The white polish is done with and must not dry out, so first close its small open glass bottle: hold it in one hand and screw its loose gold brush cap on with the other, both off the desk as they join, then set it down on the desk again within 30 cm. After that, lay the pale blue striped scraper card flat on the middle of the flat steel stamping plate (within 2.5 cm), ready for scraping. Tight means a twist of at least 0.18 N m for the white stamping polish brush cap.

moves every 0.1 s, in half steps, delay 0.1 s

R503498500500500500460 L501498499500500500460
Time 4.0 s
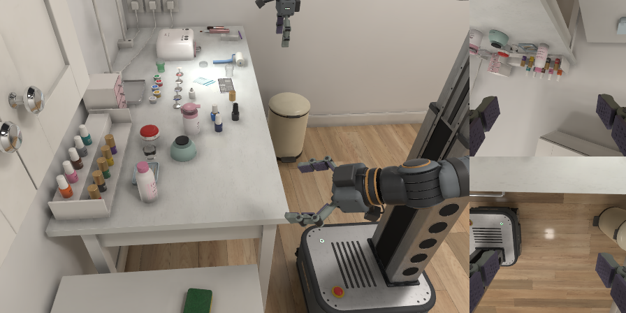C541 R541625549500600500493500600106e604521571 L529628369422550538470524408106e647565346

R490494501500502503460 L494490508506498495460
R469488499501508504460 L484476521517496486460
R442478500503514509460 L472462535528492477460
R419472499504518513464 L466456540533490471465
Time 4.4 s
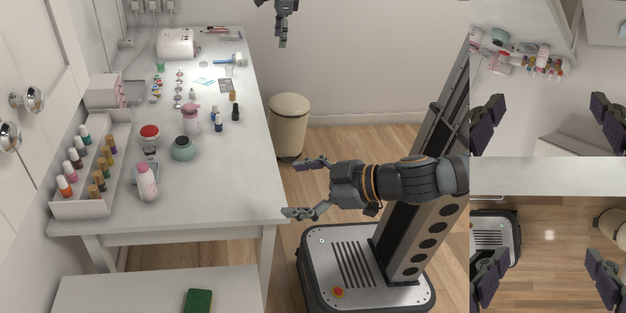C541 R537623549498600500496500600072e608531570 L527625371425552541473532409082e645566346

R404468500504520516500 L463452543536490468500
R395468497505522517500 L462452541538490467500
R393466497504524518500 L462450541538490467500
R391464496504524518500 L463452543538490467500
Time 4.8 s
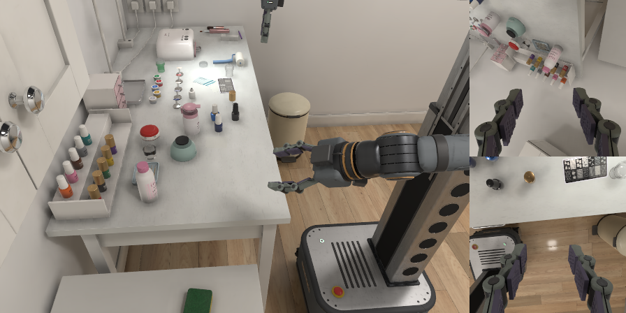C541 R521619549490599503508498600051e606551561 L520618378432556547486553417060e639569347

R393464497507524519500 L463450543536490468500
R394464498507524519500 L463450546536490468500
R394464498507524519500 L463450546536490468500
R392462500505524517500 L463450546538490467500
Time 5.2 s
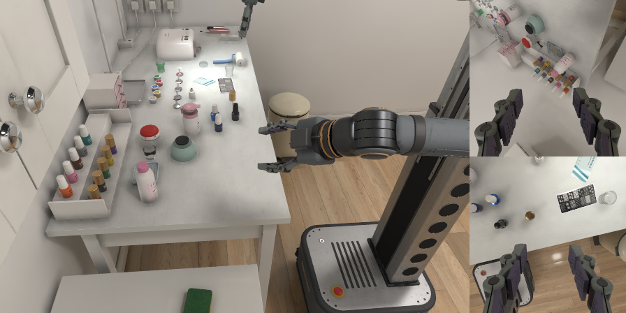C541 R503613549482598507521497598051e595562550 L514610386439557555502570429060e630574350

R392462500504524518500 L462450544538490467500
R392462500504524518500 L463448543538490467500
R392464500505524520500 L463450543536490468500
R394462498507524519500 L465448544536490468500
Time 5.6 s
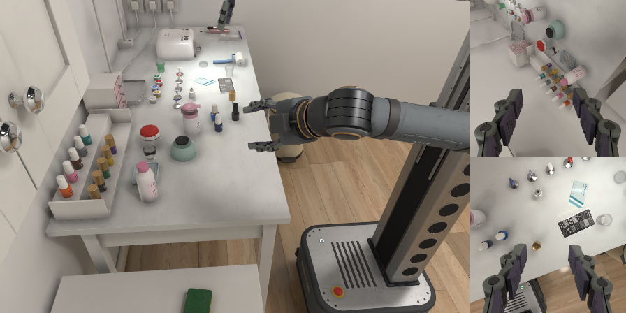C541 R486608549474596511534498594051e581566539 L508603393446556563520581445060e620578356

R398464500507524519500 L463448546536490468500
R404464500505524517500 L462448544536490468500
R415470500504520516500 L463450543536490468500
R432474501504516513500 L466454540533490471500
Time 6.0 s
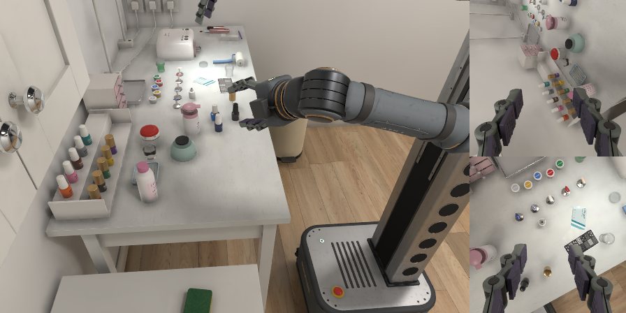C541 R470603549468593517546499589051e568563530 L501595400451551571537585464060e609580362

R453480500504510510500 L475462532526492478500
L487476518516496488500
hold
hold
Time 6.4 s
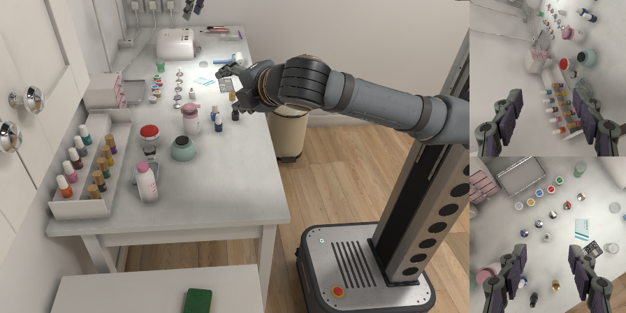C541 R463601549465592520549500587051e564561527 L497590404454548575547585475060e604580365

hold
hold
hold
hold
R503496500 L504498499
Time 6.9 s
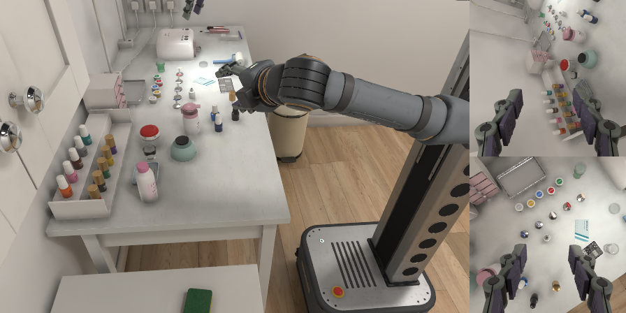C541 R463601549465591520550500587051e564561527 L497590404454547575547585475060e604580365

hold
hold
R504496499
hold
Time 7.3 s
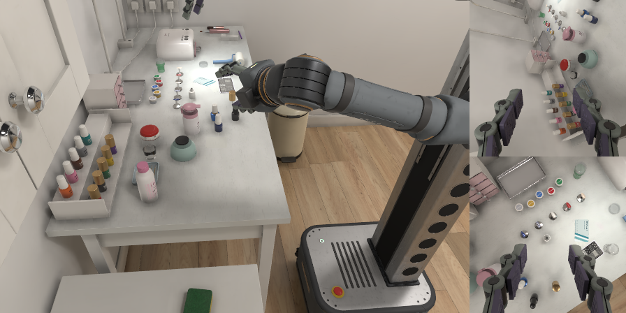C541 R463601549465591520550500587051e564561527 L498590404454547575547585475060e604580365

hold
R504498499
R504502499 L501504499
R504512499e494512497 L501512499e496514501
R503524500e494526497 L504524499e496528501
R503538500e494540497 L503536500e496542501
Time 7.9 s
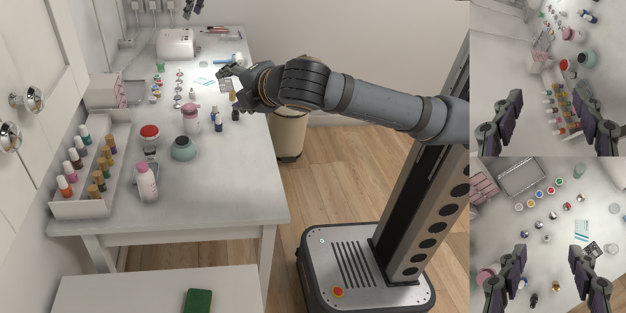C541 R464602549465591520550500587051e564563527 L498592404454547575547585475060e604582365

R501548499e494548497 L501548499e496550501
R501558499e496552496 L501560499e497554503
R501564499e497556494 L501564499e498556504
R504562499e496556496 L504564499e498556504
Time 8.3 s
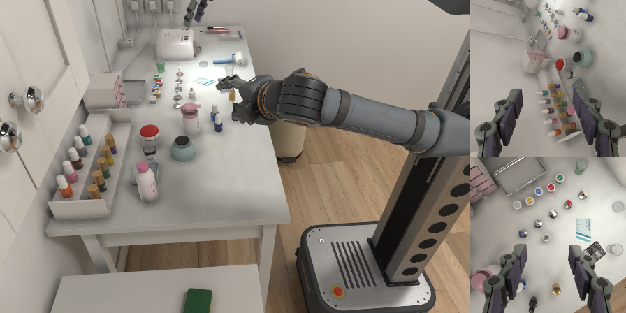C541 R464610549465591520550500587051e564571527 L498600404454547575547585475060e604590365

R504558499e497554497 L504558499e497556503
R504552499e497554497 L504554499e496556501
R503550500e494554497 L503552500e496556501
R503552500e494554497 L501554499e496556501
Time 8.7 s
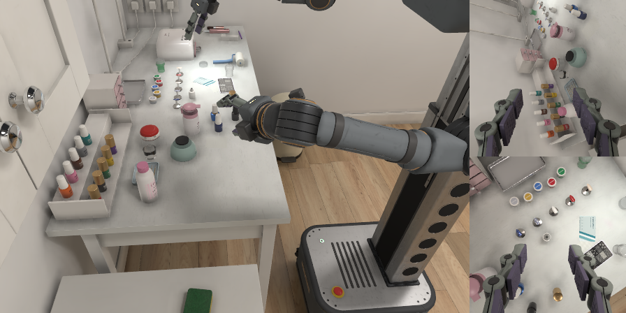C541 R464620549465591520550500587051e564580527 L498610404454547575547585475060e604599365

R503552500e494554497 L501552499e496556501
R501554499e494554497 L501554499e496556501
R501556499e496554496 L501556499e496556501
R501554499e496554496 L503554500e497556503
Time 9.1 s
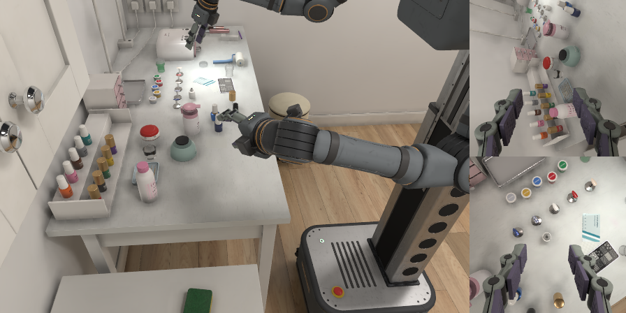C541 R464629549465591520550500587051e564589527 L498619404454547575547585475060e604608365

R504550499e496554498 L503552500e496556501
R504550499e496554498 L503552500e496556501
R504552499e496554498 L501554499e496556501
R503554500e496554496 L501554499e496556501
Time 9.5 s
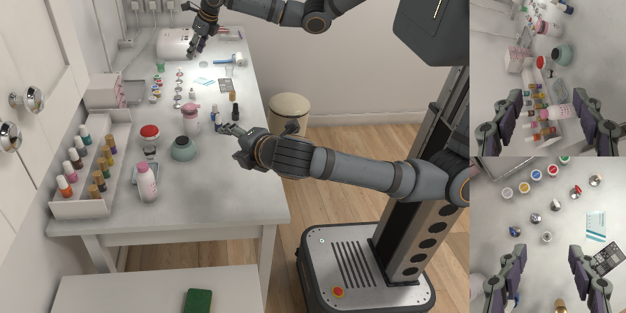C541 R464638549465591520550500587051e564598527 L498628404454547575547585475060e604617366

R501554499e494554497 L501554499e496556501
R501556499e494554497 L503556500e497556503
R501552499e494554497 L503554500e497556500
R503554500e496554498 L504554499e499556501
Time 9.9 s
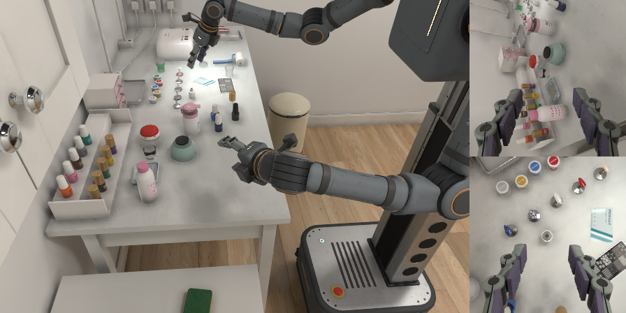C541 R464647549465591520550500587051e564607527 L498637404454547575547585475060e604626366

R503552500e496554498 L503554497e497556500
R503552500e496554498 L503552497e497556500
R503548500e496554498 L501550499e496556501
R503542500e496552498 L501542499e494556500
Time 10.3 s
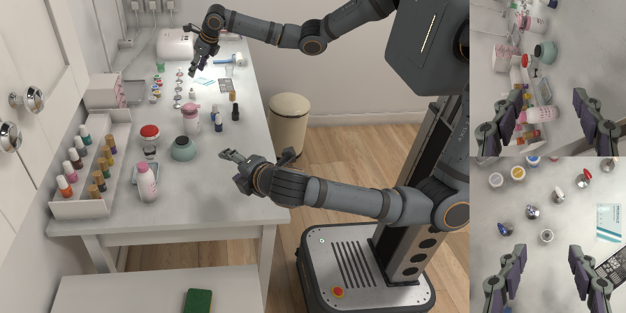C541 R464656549465591520550500587051e564616527 L498646404454547575547585475060e604635365

R501532499e496544498 L503534500e494546500
R501520499e496528498 L503522500e494530500
L503510500
hold
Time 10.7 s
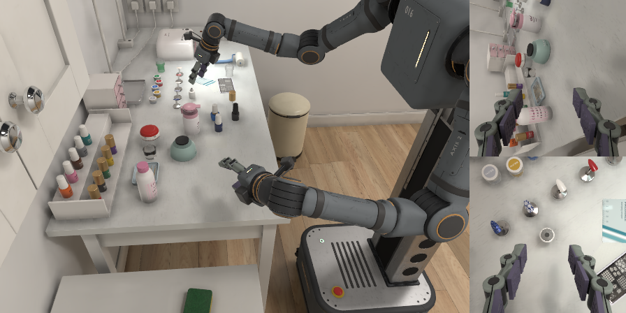C541 R463662549465591520550500587051e564622527 L498651404454547575547585475060e604641365

hold
R494520503500502500487
R487540507
R481554509
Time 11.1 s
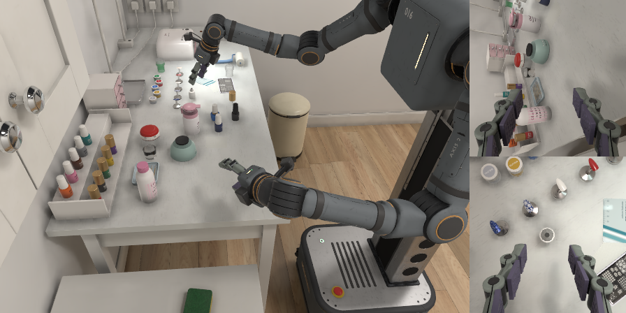C541 R463663550465591520550500587047e563622526 L498651404454547575547585475060e604641365

R481554509
R483546508
R487538507
R494524505
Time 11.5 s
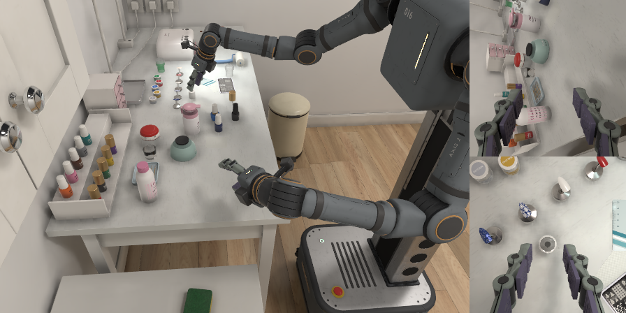C541 R460672551465592520550500586038e559620524 L498652404454547575547585475060e604641365

R497512503
hold
R501500499
hold
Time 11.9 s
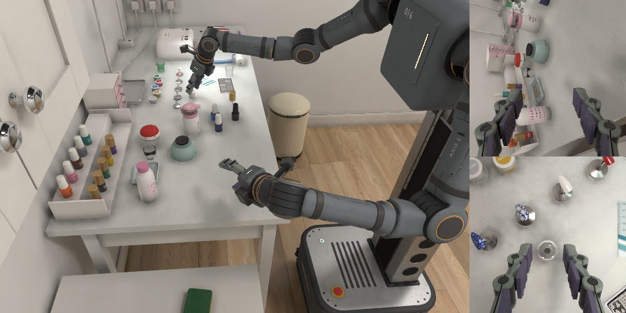C541 R459674552465591521550500586038e559619524 L498652404454547575547585475060e604641365

R504498499500500500472
R501498499
hold
hold
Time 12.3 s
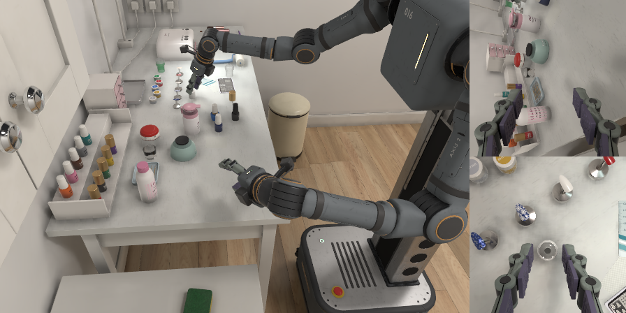C541 R459674552465591521550500586025e559619523 L498652404454547575547585475060e604641365

hold
R503498500500500500496
hold
R503498500500500500496
